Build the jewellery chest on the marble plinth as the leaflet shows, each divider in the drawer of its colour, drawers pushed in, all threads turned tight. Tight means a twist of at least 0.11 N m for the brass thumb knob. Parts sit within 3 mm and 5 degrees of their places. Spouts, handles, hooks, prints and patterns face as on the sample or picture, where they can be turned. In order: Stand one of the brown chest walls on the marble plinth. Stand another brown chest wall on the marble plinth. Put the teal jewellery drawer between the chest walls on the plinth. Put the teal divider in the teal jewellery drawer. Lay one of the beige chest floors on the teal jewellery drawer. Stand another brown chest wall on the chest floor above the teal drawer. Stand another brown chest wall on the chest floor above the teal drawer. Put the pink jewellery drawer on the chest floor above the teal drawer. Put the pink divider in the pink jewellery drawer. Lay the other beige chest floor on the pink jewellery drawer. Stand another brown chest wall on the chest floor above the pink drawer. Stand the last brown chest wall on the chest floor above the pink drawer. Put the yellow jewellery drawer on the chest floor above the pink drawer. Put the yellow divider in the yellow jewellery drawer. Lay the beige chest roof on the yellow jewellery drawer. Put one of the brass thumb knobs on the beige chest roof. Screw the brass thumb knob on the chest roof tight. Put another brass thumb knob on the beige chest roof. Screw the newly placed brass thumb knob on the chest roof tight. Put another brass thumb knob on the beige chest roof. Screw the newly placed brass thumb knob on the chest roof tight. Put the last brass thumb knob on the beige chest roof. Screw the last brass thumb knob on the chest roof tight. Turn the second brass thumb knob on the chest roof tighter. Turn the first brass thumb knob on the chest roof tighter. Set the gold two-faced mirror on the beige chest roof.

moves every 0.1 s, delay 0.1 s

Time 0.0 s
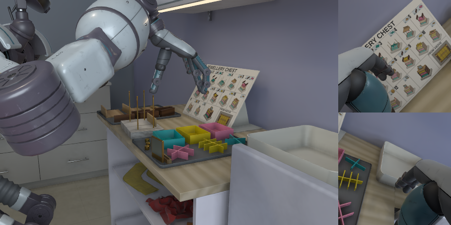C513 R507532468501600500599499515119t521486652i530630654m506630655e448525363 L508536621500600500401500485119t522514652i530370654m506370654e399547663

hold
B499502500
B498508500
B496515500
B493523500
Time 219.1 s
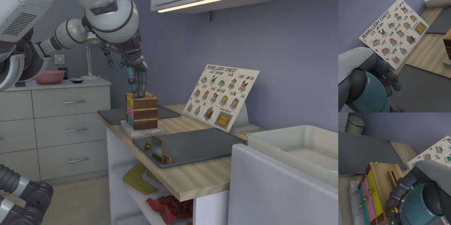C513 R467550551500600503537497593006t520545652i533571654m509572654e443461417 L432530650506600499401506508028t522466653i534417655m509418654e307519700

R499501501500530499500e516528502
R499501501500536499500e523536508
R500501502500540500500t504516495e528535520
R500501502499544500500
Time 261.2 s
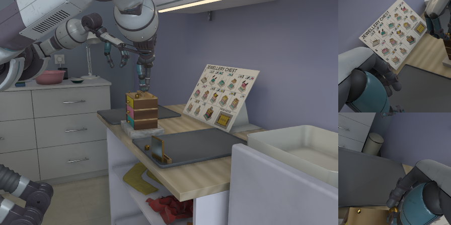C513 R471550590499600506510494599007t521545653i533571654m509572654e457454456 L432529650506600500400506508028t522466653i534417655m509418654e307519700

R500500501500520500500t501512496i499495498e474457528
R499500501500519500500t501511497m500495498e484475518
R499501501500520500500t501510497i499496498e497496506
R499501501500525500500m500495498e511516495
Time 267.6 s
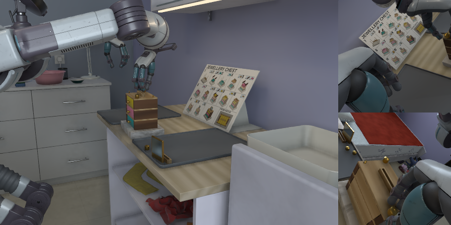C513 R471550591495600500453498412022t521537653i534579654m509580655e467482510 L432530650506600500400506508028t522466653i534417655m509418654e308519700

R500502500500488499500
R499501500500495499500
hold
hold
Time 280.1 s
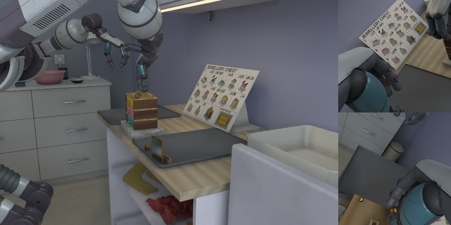C513 R472550589504600504484497599006t521545652i534573654m508570654e456450461 L432530650506600499400506508028t522466653i534417655m509418654e307519700

R499499500500520499500e478468515
R499500500500516499500e489486506
R499500500500514499500t503514495e496495500
R499500500500514500500e499498500
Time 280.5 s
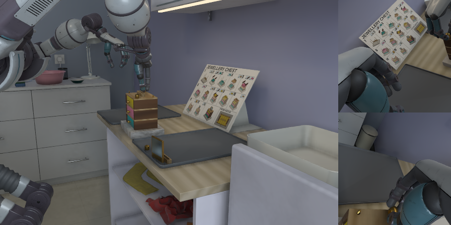C513 R471550589505600503515496599006t521545652i533572654m508570654e447438467 L432530650506600499401506508028t522466653i534417655m509418654e307519700

R499500501500516500500e499498501
R499500501500518500500t502515495i498491497m500494498e499499502
R499499501500519499500t502516495i498490497e503504500
R499500501499523500500e511514498
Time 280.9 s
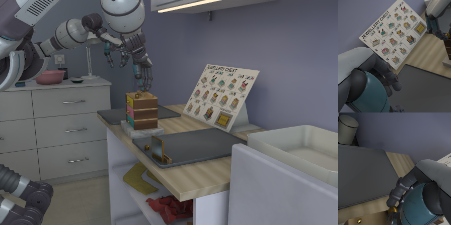C513 R471551589505600502536496593006t521545652i534573654m508571654e447437467 L432530650506600500400506508028t522466653i534417655m509418654e307519700

R499500501500532500500e518523500
R499500501500539500500t503515495i498491497m500495498
R499500502500546499500t503513496i498492497
R499500503499553499500m500496498e490483559
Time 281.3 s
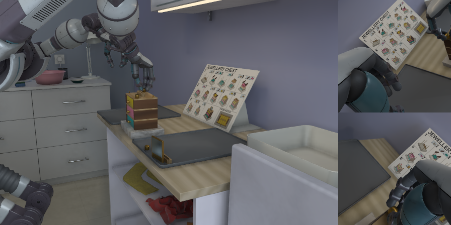C513 R470550590505600501571496570006t521545652i534573654m508570654e452443468 L433529649506600500400506508028t522466653i534417655m509418654e307519700

R500500503499556499500t502512496e485482568
R500500503498555499500e495499563
R501500502498554500500m501497499e514526549
R501500502499553500500
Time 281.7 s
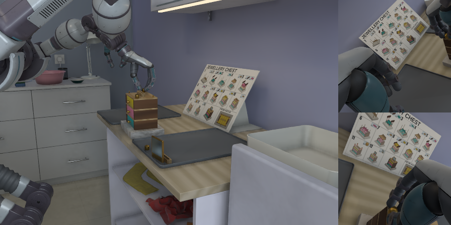C513 R470551590504600498600496503007t521545653i533572654m508570654e449439491 L432530650506600500400506508028t522466653i534417655m509418654e308519700

R501500502499553500500e510528544
R500500503498552500500e520545534
R501500502498550501500e531565521
R502501501499544501500m499494497e529566514
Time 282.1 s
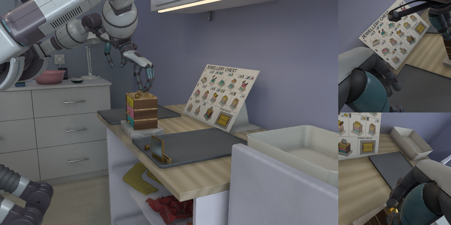C513 R470550591501600496575496435007t521545652i533573654m509572655e456453506 L432529650506600500400506508028t522466653i534417655m509418654e308519700

R502501500499537501500e518548512
R501500500499527501500t503513496
R500500500499519501500t503515495i499491497
R500500500499510501500t503516495
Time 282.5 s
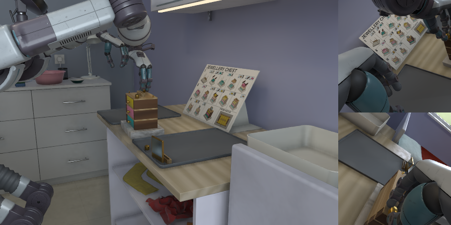C513 R471551591498600496532497405007t521545652i533572654m508571654e464473511 L432530650506600500400506508028t522466653i534417655m509418654e307519700

hold
Rt503515495
R500500500500500500500
Rt502512496i498493497m500495498
R500500500500499500500t501505498i499497499m500498499
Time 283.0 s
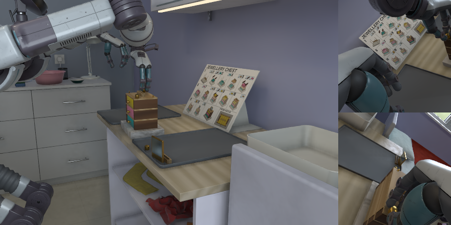C513 R471551591497600496523496403006t521545652i534572654m508571654e464474512 L432530650506600500400506508028t522466653i534417655m509418654e307519700

R500500500500497500500t500499500i500501500m500501500
R500499500500495500500
R500498500500493500500i500501500m500501500
R500497499500487500500t500499500m500501500
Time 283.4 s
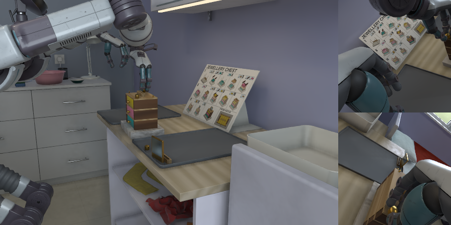C513 R471551591498600495528496404010t521543653i534574654m508572654e464474512 L432530650506600500400506508028t522466653i534417655m509418654e307519700

R500497499501480500500t500498500i500502500m500502500
R499498499501466500500t500496500i500504500m500505500e500488483
R498500499500453500500i500503500
R498500498500445500500i500502500e501484464
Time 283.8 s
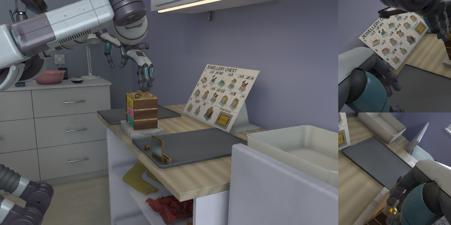C513 R471550591500600495568496427017t521540653i534577654m508577654e464469505 L432530650506600499401506508028t522466653i534417655m509418654e307519700

R498500498501442500500t500498500
R499499497501442500500m501501500e504492442
R499500497501442500500t500498501
R500500497501442500500i499501500e505509430
